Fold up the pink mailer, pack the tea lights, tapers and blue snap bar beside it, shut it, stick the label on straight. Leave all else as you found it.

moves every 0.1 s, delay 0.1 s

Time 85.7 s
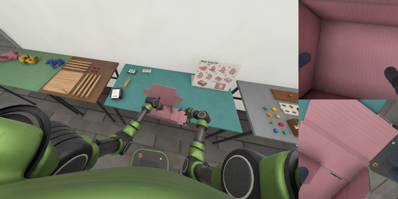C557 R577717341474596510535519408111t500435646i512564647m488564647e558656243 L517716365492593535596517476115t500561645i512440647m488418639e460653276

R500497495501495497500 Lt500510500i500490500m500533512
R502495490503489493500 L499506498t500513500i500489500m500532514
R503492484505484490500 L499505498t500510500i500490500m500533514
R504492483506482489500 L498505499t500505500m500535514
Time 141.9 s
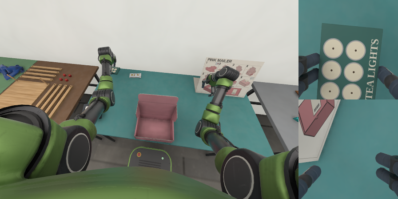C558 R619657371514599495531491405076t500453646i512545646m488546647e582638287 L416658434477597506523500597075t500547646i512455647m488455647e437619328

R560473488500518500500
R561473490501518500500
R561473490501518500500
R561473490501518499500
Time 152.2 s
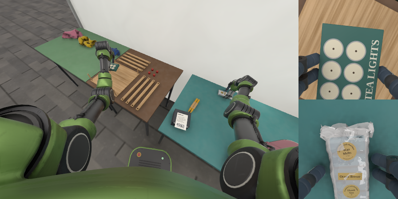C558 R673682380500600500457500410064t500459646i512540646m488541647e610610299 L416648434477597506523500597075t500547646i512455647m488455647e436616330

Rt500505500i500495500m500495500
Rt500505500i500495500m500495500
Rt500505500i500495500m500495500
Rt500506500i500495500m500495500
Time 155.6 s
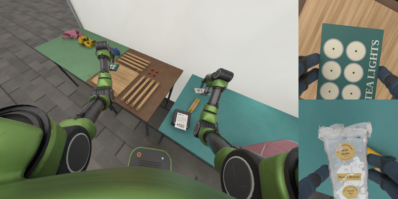C558 R608663375498600496497496400047t500468645i512532646m488532646e578640287 L416648434477597506523500597075t500547646i512455647m488455647e437616330

R435488486499486501500
R436487485499486501500
R437487482499486501500
R438486480500485500500
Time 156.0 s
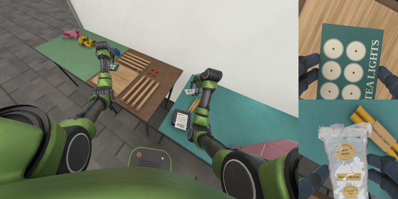C558 R585659371498600495513495401047t500468645i512532646m488532646e570643283 L416648434477597506523500597075t500547646i512455647m488455647e437616330

R438486478500485500500
R439485476501485500500
R440485474501485500500
R441484472502484500500
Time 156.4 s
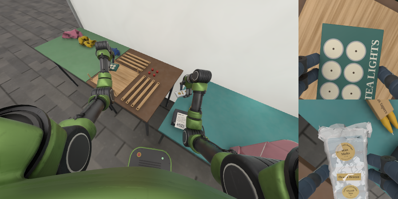C558 R564654364500600495531496405047t500468645i512532646m488532646e562646279 L416648434477597506523500597075t500547646i512455647m488455647e437616330

R442484470502484500500
R445483469502484501500
R453485471502486501500
R463487476502489501500
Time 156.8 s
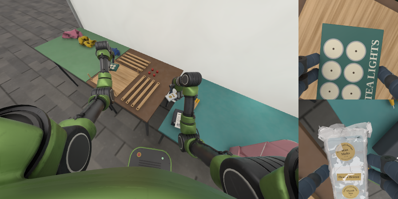C558 R544648354501600498548498412047t500468645i512532646m488532646e556649274 L417648434477597506523500597075t500547646i512455647m488455647e437616330

R478492484502493501500
R490496492
hold
hold
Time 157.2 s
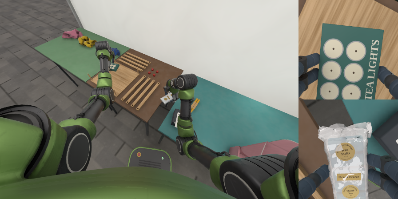C557 R537646349500600500555500417047t500468645i512532646m488532646e553650272 L417648434477597506523500597075t500547646i512455647m488455647e437616331

hold
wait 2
R502500499
hold
hold
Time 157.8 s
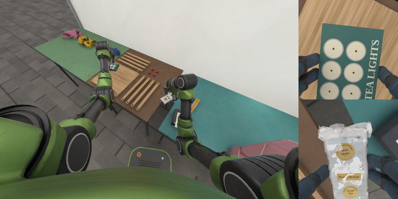C558 R537646349500600500555500416047t500468645i512532646m488532646e553650272 L417648434477597506523500597075t500547646i512455647m488455647e437616331

hold
B499499499
B495495492
B488488478
R502499497500500500500 B478480461
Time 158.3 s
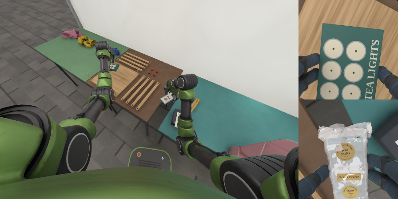C558 R537646349500600500555500416047t500468645i512532646m488532646e554650271 L417648434477597506523500597075t500547646i512455647m488455647e438616330

R504498496 B469473446
B461467435
B457464428
B455463425
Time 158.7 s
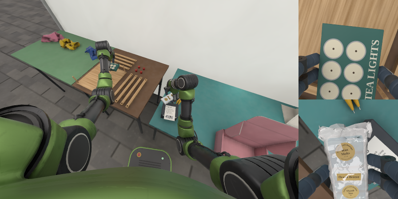C558 R538646348500600500555500416047t500468645i512532646m488532646e554650270 L417648433477597506523500597075t500547646i512455647m488455647e438617329

B456464426
B459466431
B465471440
B472477452
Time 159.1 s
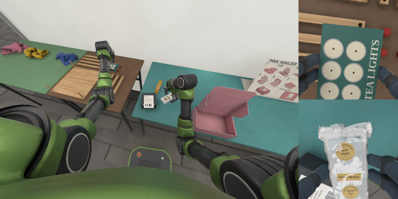C557 R536646349500600500555500416047t500468645i512532646m488532646e552649272 L416647434477597506523500597075t500547646i512455647m488455647e436616331

B481484467
B491492484
hold
hold
